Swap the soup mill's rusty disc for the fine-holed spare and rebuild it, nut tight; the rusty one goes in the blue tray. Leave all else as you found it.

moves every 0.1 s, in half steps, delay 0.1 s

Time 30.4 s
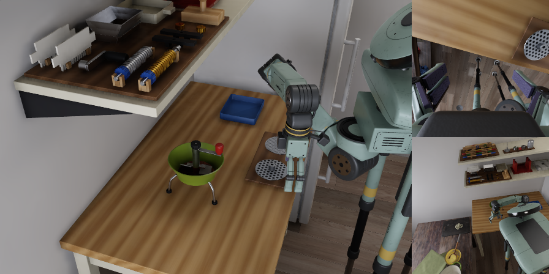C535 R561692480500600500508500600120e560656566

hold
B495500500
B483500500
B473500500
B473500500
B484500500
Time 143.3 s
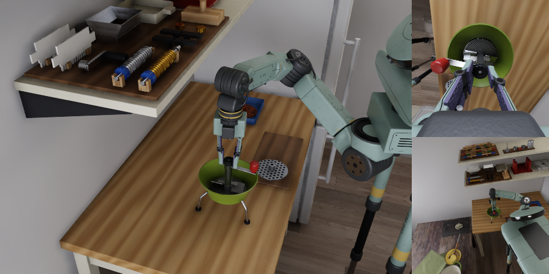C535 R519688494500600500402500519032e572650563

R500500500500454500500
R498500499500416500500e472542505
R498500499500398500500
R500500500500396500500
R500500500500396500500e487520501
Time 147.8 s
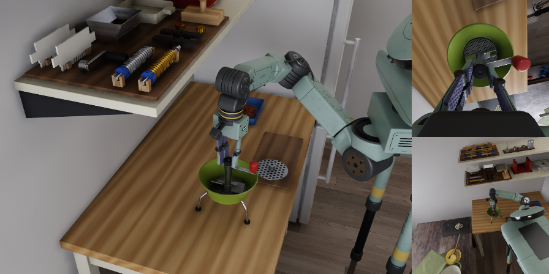C535 R519688494500600500567500426028e570653563

R499508502500608500500e501502503
R499508502498608499500e495510502
R499508502498610499500e501502503
R499508502498608499500e499502502
R499508502498608499500e503500503
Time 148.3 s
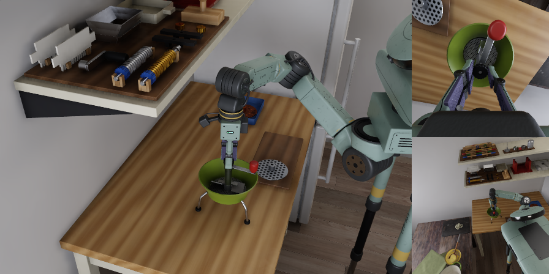C535 R519688494499600500473500404028e571652563

R499508502498610499500e501502503
R499508502498608499500e496512505
R499508502498602499500e503502503
R501506503498576499500e503502503
R502504501500542500500e492514503
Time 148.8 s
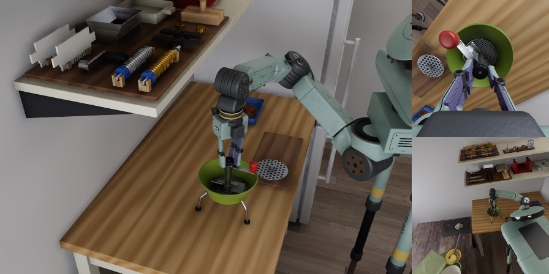C535 R519689494500600500408500460028e571653564

R502504501500520500500
hold
R500504500
hold
R500504500500506500518
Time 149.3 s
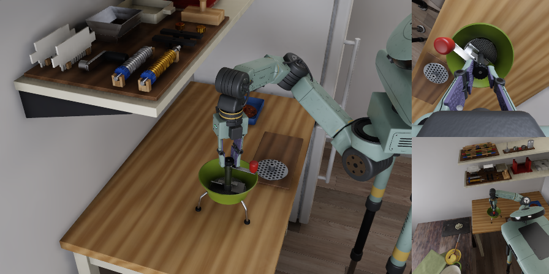C535 R519689494499600500406499467028e570654564

hold
hold
hold
hold
hold
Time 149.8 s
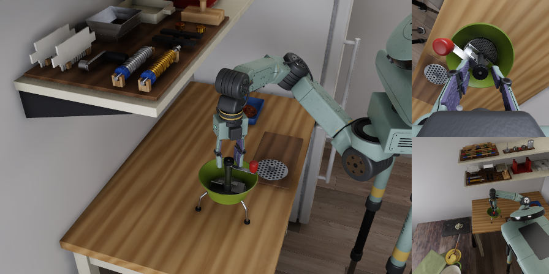C535 R519689494500600500405499469046e570654564

R500500500500498500500
R500496500500484500500
R500494500500466500500
R500496500500438500500
R501498498500412500500e470542500
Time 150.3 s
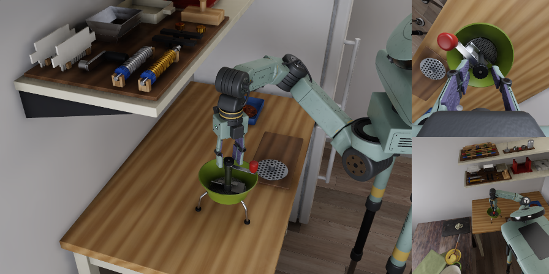C535 R519688494500600499416499445046e568657564

R500500500500400500500e476530496
R500502500500398500500e490514498
R500500500502398501500e501496498
R500500500502398501500e501496498
R500500500500398500500e502498501
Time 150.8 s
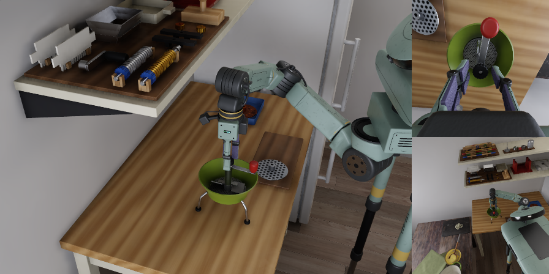C535 R519688494500600500497500400046e565661564

R500500500500402500500e497506501
R500500500500400500500e498502499
R500500500500398500500e501496498
R500500500500400500500e500500500
R502500501500402500500e504496502
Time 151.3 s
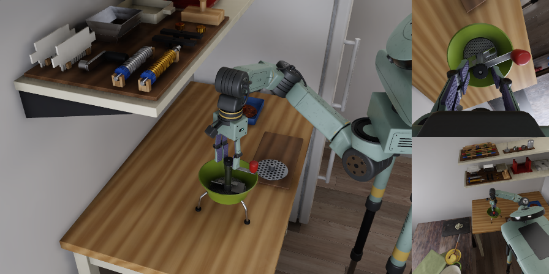C535 R519688494500600500580500439046e565661564

R500500500500400500500e497504501
R500500500500398500500e500500500
R500502500500400500500e500502500
R500500500500398500500e502500501
R500498500500400500500e502496501
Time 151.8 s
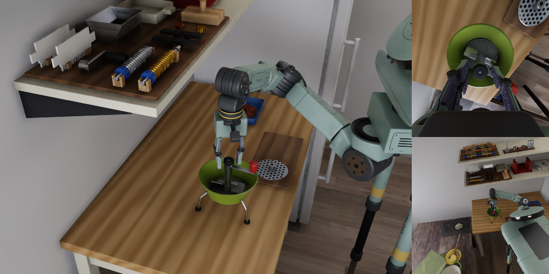C535 R519688494500600500595500531046e565661564

R500500500500402500500e500500500
R500500500500398500500e504496502
R500500500504406506500e503500503
R504500500519430532500
R507504499528460562500
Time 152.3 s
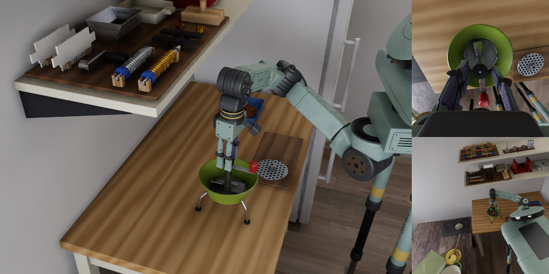C535 R519688494490599504540500592046e566660565

R507504499527474575500
R503506499521480568500
R500506500511488540500
R501502498503496512500
hold
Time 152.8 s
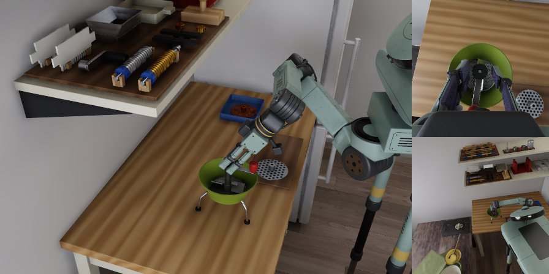C535 R520689494444582514525500597046e575658571

R500500500
R500500500500500500460
R500500500500500500460
R500500500500500500460
R500502500500500500461
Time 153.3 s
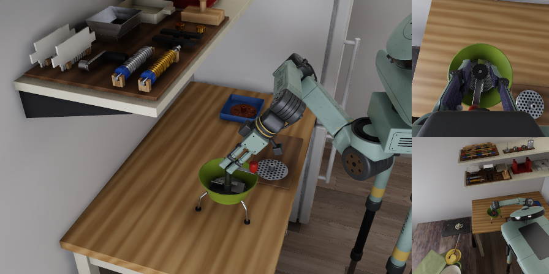C535 R520689494444582514525500597031e575658571

hold
hold
hold
hold
R502500501
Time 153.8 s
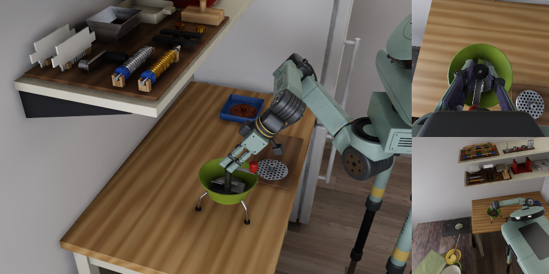C535 R520689494444582514525500597028e575658571

R500492500
R500484500
R502474501
R499464502
R489462511
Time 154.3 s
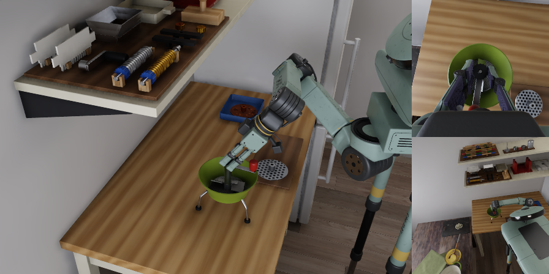C535 R519687494445582514525500597028e576657570

R480460522
R465470537
R453482545
R446490549
R446490549
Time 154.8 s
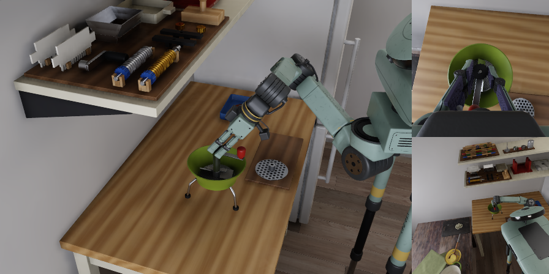C535 R508683504445582514525500597028e578660574

R447490547
R450490546
R464500533
R481506518
R495500507
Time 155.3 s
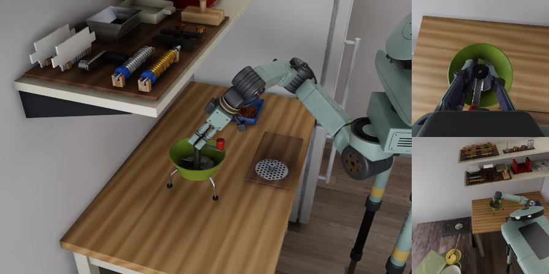C535 R496685515445582514525500597028e578664576

hold
R505488498
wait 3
R505488498
hold
R505488498
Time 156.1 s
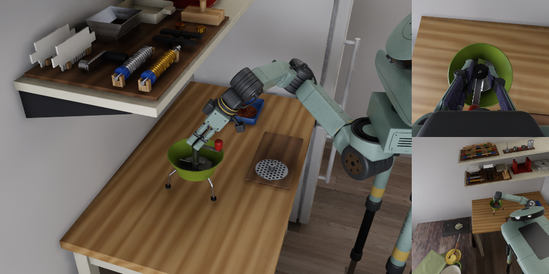C535 R496685515445582514525500597028e578664576

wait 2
R504498500
R504506500
R504512500
R504510500
R504506500
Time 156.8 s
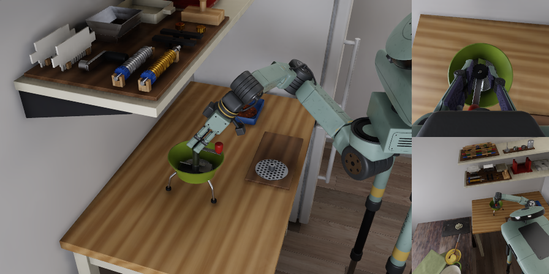C535 R496689515445582514525500597028e578666577

R505504498499502502500
R503504497502508501500
R503504497500516500500
R504504495498520499500e484494487
R504504495499520497500
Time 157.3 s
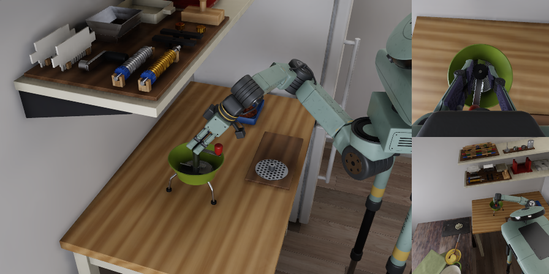C535 R496689515444581518531500595028e577665576

R503504497499514497500
hold
hold
R503498497498502499500
R501502498499500497522
hold
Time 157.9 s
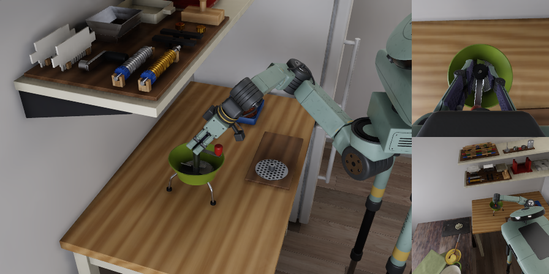C535 R496689515446581522537500593028e576664575

hold
R500502500
hold
hold
R503498499
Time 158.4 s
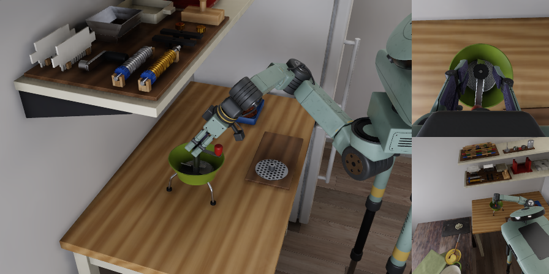C535 R496689514447582522537500593050e576664574

R508484497
R514466493
R524450491
R536446487
R551460478
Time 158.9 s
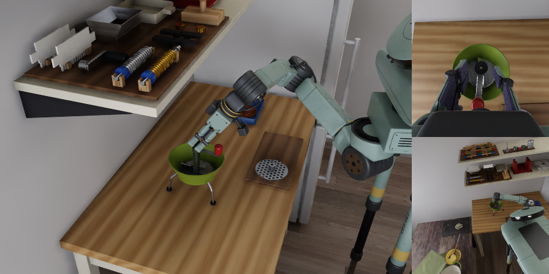C535 R500681513447582522537500593050e577659573

R564478473500500500540
R572488470500500500540
R576492469498500499540
R576494469499500497540
R573494471501502498540
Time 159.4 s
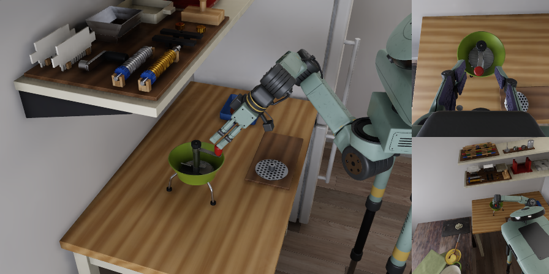C535 R519675505446582521537501593067e582653572

R557496474501502498540
R540498482501500498540
R521500492
hold
R500500500498500499500
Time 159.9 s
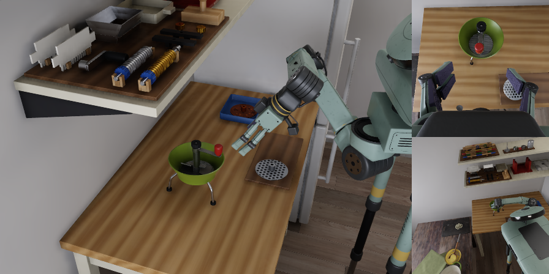C535 R530674500446582522537500593110e583650571

hold
hold
hold
hold
hold
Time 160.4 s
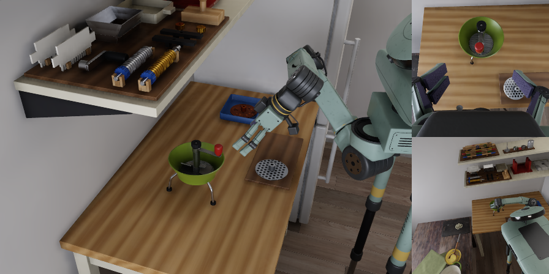C535 R530674500447582521537500593120e583650571

hold
hold
hold
hold
hold
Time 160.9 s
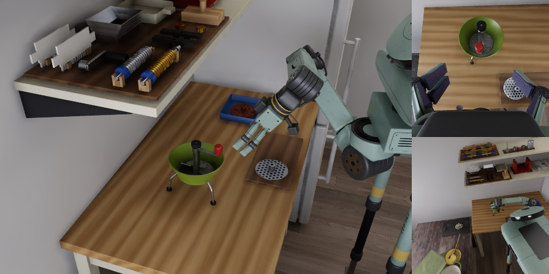C535 R530674500447582521537500593120e583650571

done
